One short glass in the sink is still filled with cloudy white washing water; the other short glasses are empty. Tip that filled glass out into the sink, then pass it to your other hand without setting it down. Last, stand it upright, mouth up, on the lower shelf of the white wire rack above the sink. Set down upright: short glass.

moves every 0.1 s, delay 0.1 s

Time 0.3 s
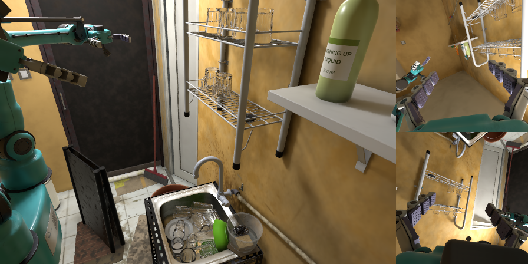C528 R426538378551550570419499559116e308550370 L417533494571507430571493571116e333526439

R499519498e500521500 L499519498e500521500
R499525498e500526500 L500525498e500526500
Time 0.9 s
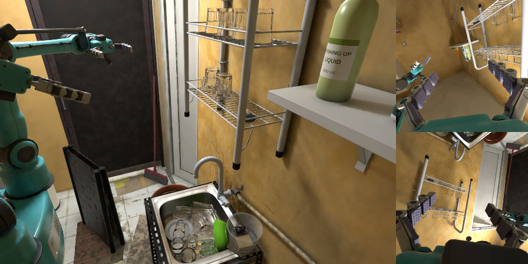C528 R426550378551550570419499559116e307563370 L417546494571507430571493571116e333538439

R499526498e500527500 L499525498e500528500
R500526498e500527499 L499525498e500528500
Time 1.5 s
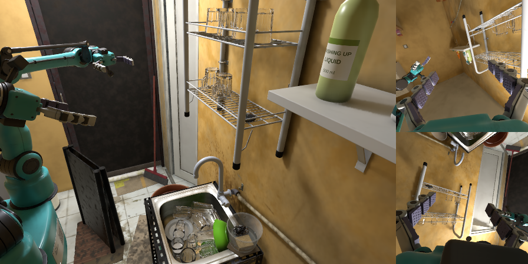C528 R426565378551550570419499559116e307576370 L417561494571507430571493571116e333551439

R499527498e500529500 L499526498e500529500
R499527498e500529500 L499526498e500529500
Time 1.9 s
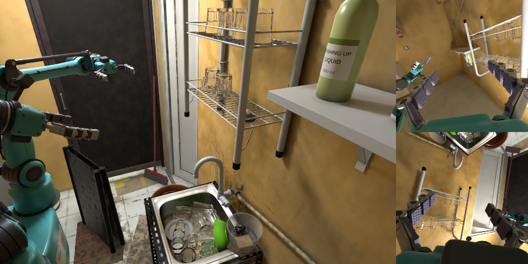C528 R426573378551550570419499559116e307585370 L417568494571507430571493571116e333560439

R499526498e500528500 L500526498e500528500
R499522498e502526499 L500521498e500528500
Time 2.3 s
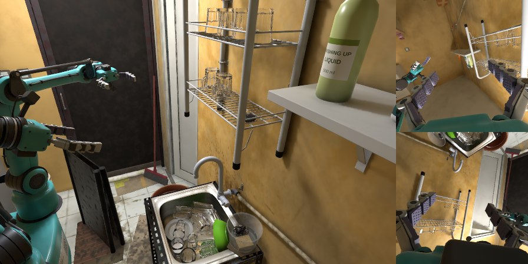C528 R426581378551550570419499559116e307594370 L417577494571507430571493571116e333569439

hold
hold
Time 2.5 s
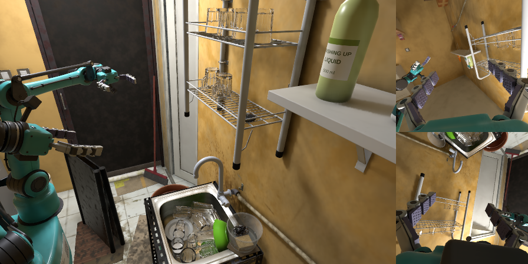C528 R426582378551550570419499559116e308595370 L417578494571507430571493571116e333571439

hold
R500500498 L503506494503499501500
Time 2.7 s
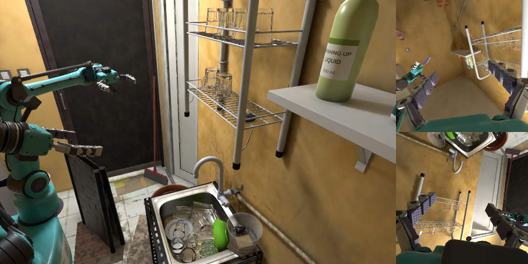C528 R426583377551550570419499559116e308595370 L417578494571507430571493571116e333571439

L507515488506498502497
L514531479512496505500
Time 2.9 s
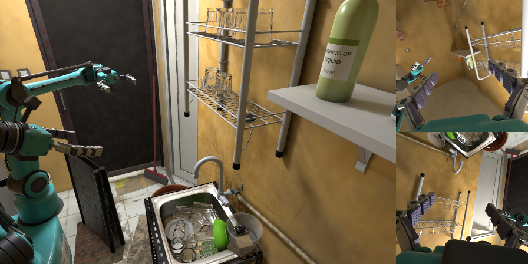C528 R426583378551550570419499559116e308595370 L418581492572510431570492571116e333570438

L520545471518494506495
L525556465524495508500
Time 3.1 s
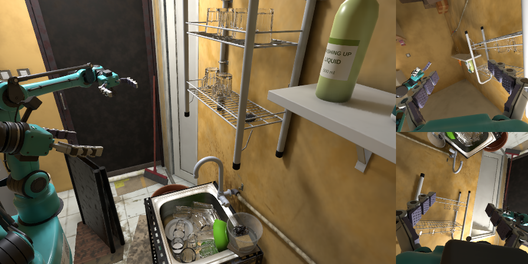C528 R426583378551550570419499559116e308595370 L421586489573516433568489572111e332570433

L527563462529496508500
L528567461533499508500
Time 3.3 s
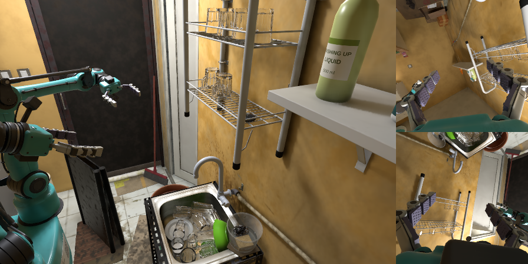C528 R426583377551550570419499559116e308595370 L427599482573532440567479571111e329570428

L527568462535502507495
L526567464537506505500
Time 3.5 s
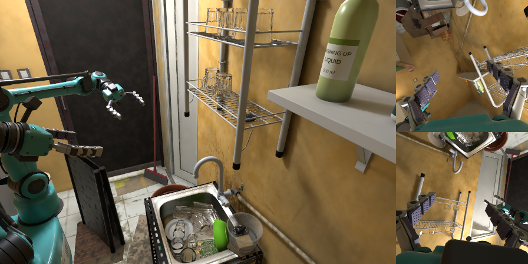C528 R426583377551550570419499559116e308595370 L430608477572542445568471567107e327570423

L525565465538509504500
L524563468538511502500
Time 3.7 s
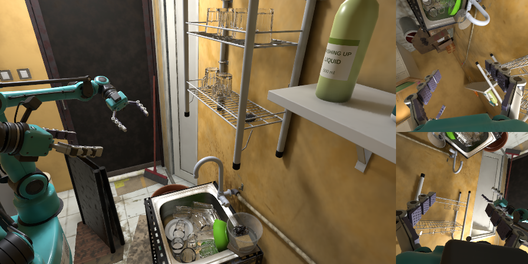C528 R426583377551550570419499559116e308595370 L435619472568555452572460557106e324570421

L524561469538513500497
L522558472538514498500
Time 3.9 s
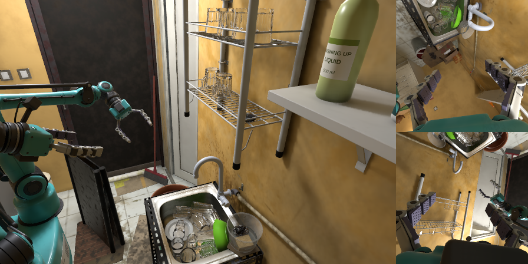C528 R426583377551550570419499559116e308595370 L439629467565564459576451543103e322570420

L522555473537515497500
L520553475537516495500
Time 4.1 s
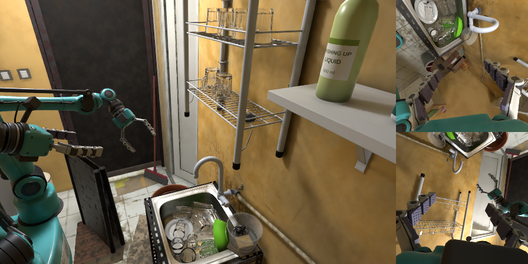C528 R426583377551550570419499559116e308595370 L442638463563571468578442525103e320570420

L520551476536517494496
L519550477536518493500
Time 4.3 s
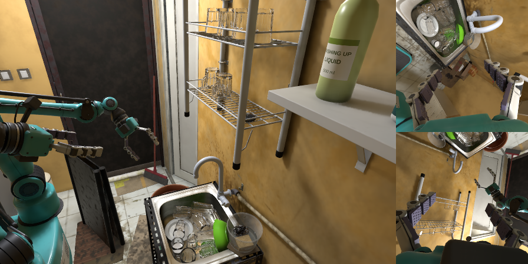C528 R426583377551550570419499559116e308595370 L446647459562575477577437506099e319570421

L519548478535518492500
L518547479534518491500
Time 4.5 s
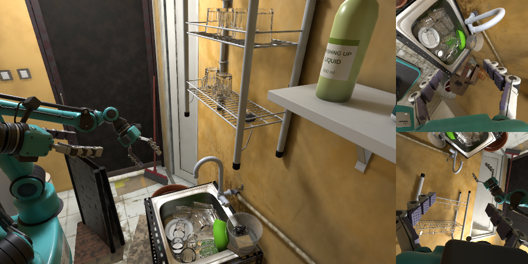C528 R426583377551550570419499559116e308595370 L449655455564576485574435486099e320570422

L518547479533518491496
L518550479531520493500
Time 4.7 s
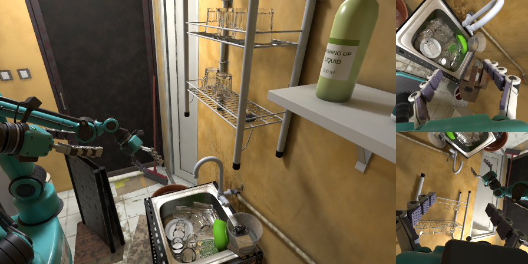C528 R426583377551550570419499559116e308595370 L452663452566574493569436466095e323570424

L519553478529522496497
L521560477525524503500
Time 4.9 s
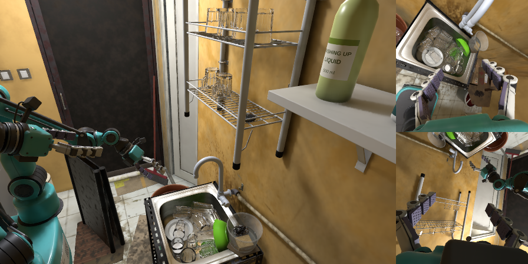C528 R426583377551550570419499559116e308595370 L455672449568573498562441448092e330570427

L522566475521526509500
L523571475518527515500
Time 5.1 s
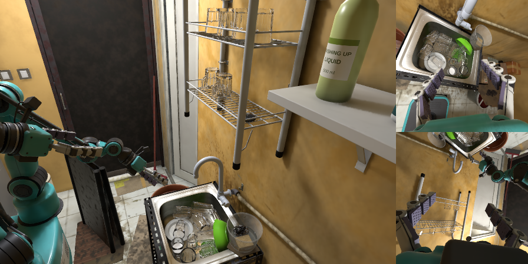C528 R426583377551550570419499559116e308595370 L459682445566575498555450433092e342571430

L523574475517528518495
L522575476516529519500
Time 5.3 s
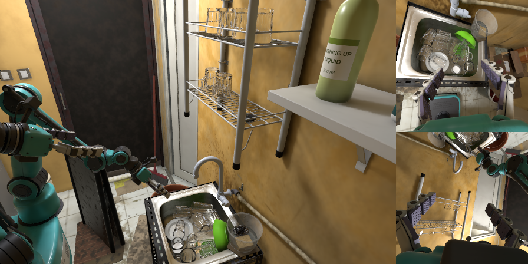C528 R426583377551550570419499559116e308595370 L463694441558581496548462421088e356574431

L521575477515529519497
L520576480514530520500
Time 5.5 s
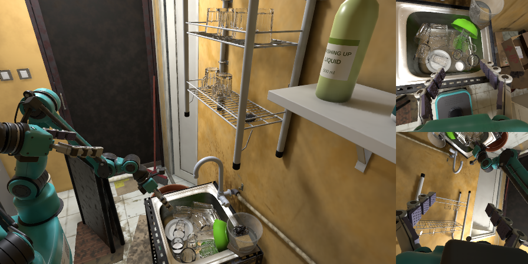C528 R426583377551550570419499559116e308595370 L468710436547588495534477409084e370580432

L520576481514529520497
L519574484513529520500
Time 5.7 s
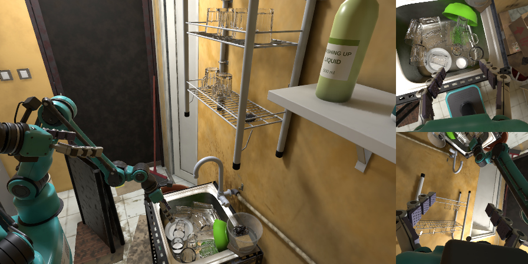C528 R426583377551550570419499559116e308595370 L470719434538592495524485404081e383588432

L517570485512527519500
L513556489509522515500
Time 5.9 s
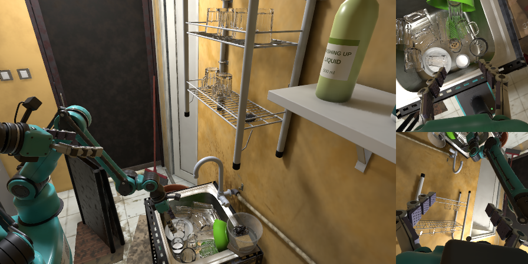C528 R426583377551550570419499559116e308595370 L474731432528596497510494401081e393597430

L509540493507516511500
L505522496
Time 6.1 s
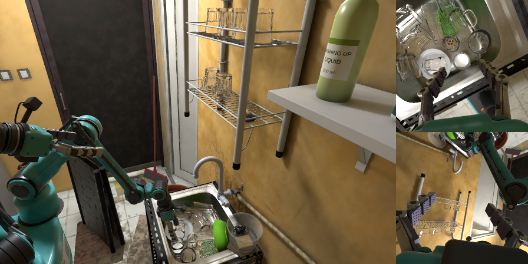C528 R426583377551550570419499559116e308595370 L476740430520598498499499400081e399605429

L502509498502504503500
hold
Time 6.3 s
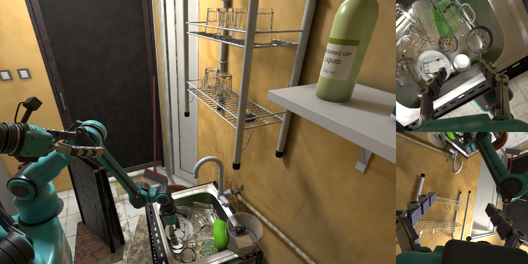C528 R426583377551550570419499559116e308595370 L476742430518598499496500400081e401607428

hold
hold
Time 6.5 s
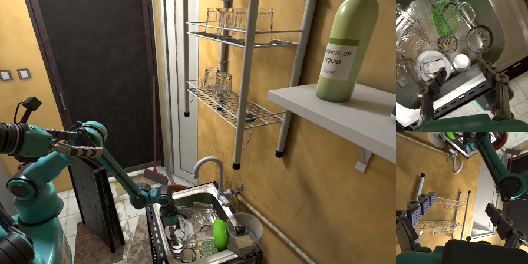C528 R426583377551550570419499559116e308595370 L476742430517598499496500400081e401607428

hold
hold
L499497500
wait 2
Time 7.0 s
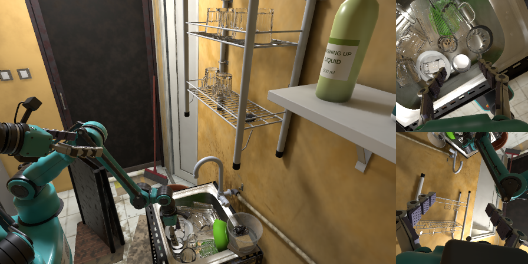C528 R426583377551550570419499559116e308595370 L476742430518598499496500400081e401607428

hold
hold
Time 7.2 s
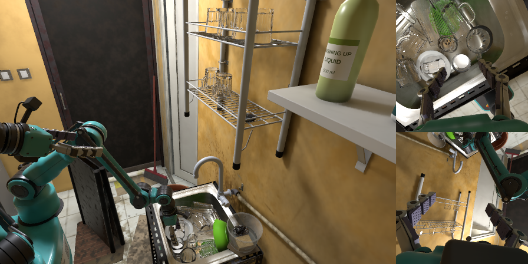C528 R426583377551550570419499559116e308595370 L476742430518598499496500400081e401607428

L499503501
L499509501500500500496
L500518502
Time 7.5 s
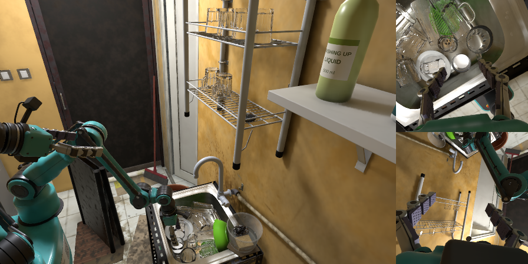C528 R426583377551550570419499559116e308595370 L476744430518598499496500400081e401608429

L500526502500500500495
L500530502
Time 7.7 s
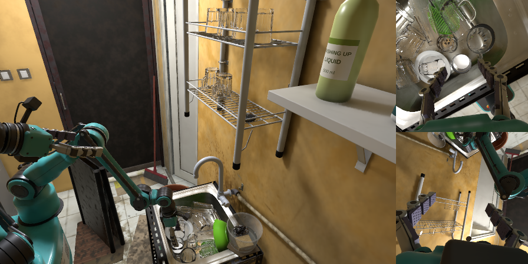C528 R426583377551550570419499559116e308595370 L477747430518598499496500400076e403611429

L500531502
L500529501
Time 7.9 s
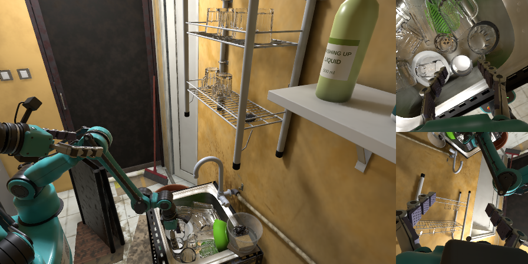C528 R426583377551550570419499559116e308595370 L477752431518598499496500400076e406615429

L499527501
L499525500
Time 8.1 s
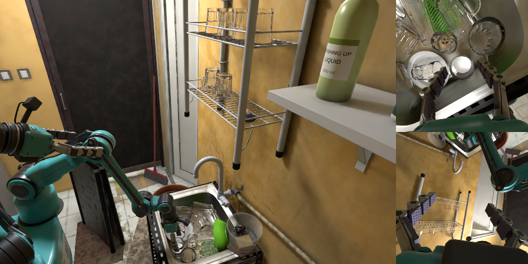C528 R426583377551550570419499559116e308595370 L477758431518598499496500400076e408619429

L499523500
L499518500
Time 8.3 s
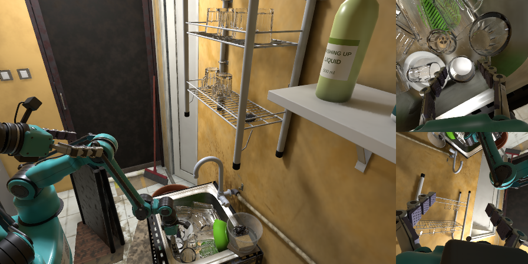C528 R426583377551550570419499559116e308595370 L477761431518598499496500400076e410622429

L499512500
L499506500
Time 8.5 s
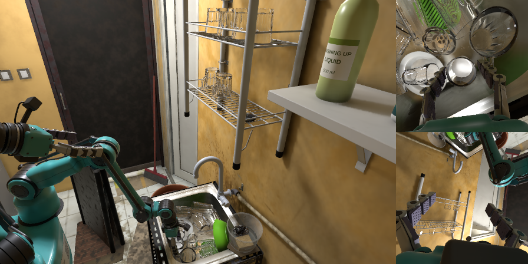C528 R426583377551550570419499559116e308595370 L477764431518598499496500400076e411625429

hold
hold
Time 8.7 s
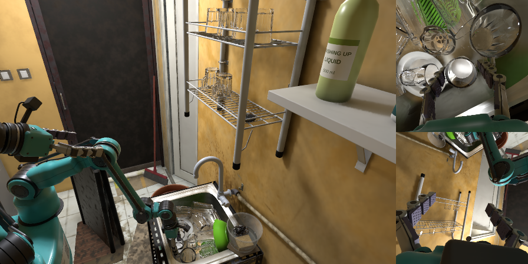C528 R426583377551550570419499559116e308595370 L477765431518598499496500400076e411625429

L499499500500500500460
L499498500500500500460
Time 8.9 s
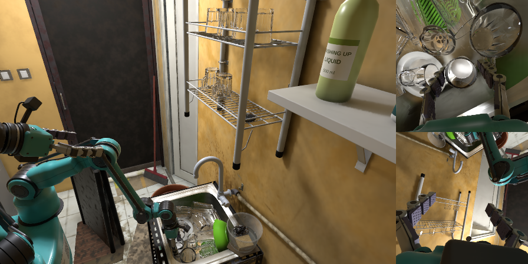C528 R426583377551550570419499559116e308595370 L477765431517598499496500400074e411626429

L499498500500500500460
L499499500500500500490
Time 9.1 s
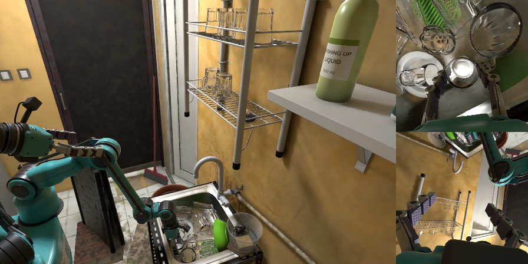C528 R426583377551550570419499559116e308595370 L477765431517598499496500400063e411626429

L499498500500500500490
L499495500500500500490
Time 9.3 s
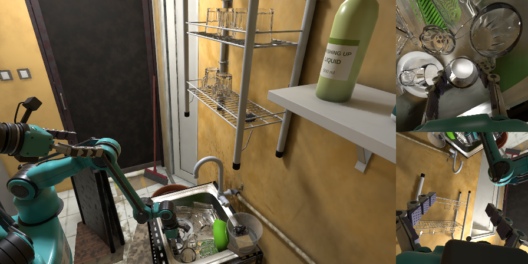C528 R426583377551550570419499559116e308595370 L477765431517598499496500400063e411626429

L499490500
L500481500
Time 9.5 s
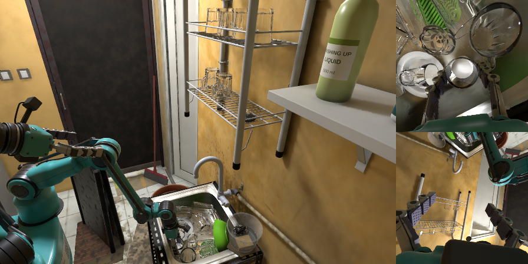C528 R426583377551550570419499559116e308595370 L477764431517598499496500400063e411625429

L500472500
L500461500
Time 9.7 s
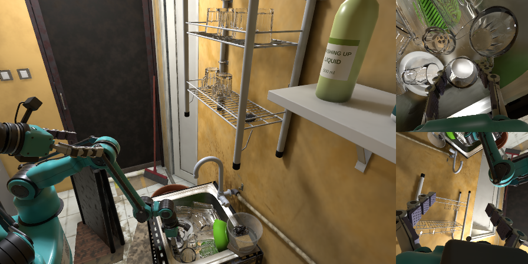C528 R426583377551550570419499559116e308595370 L477761431517599499496500400063e409622429

L501452501
L501444501
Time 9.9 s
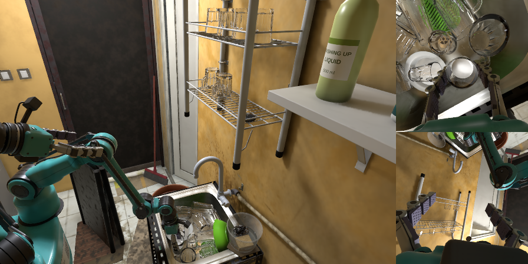C528 R426583377551550570419499559116e308595370 L477752431517599499496500400063e407617429

L502440501
L503440501
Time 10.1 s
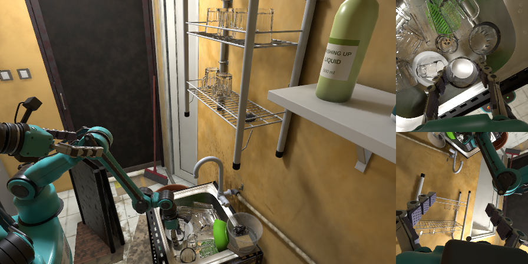C528 R426583377551550570419499559116e308595370 L477745431517599499496500400063e403610429

L503444501
L502455501
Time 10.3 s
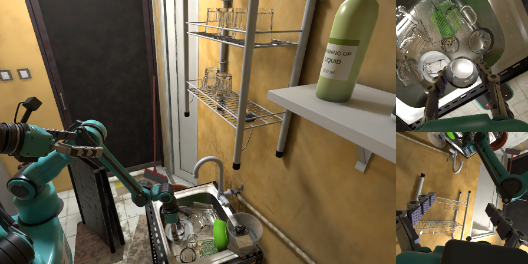C528 R426583377551550570419499559116e308595370 L478736431517599499496500400063e398603429

L501467501
L500480501
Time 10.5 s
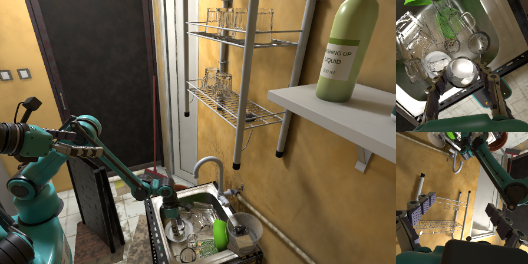C528 R426583377551550570419499559116e308595370 L478730431517599499496500400063e395600429

hold
hold
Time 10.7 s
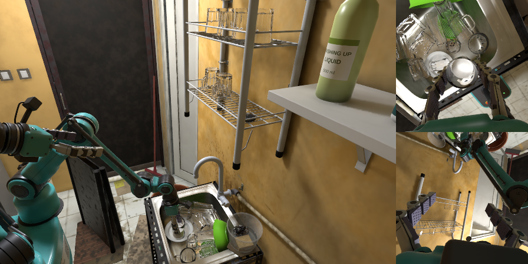C528 R426583377551550570419499559116e308595370 L479728432517599499496500400063e394598429

hold
hold
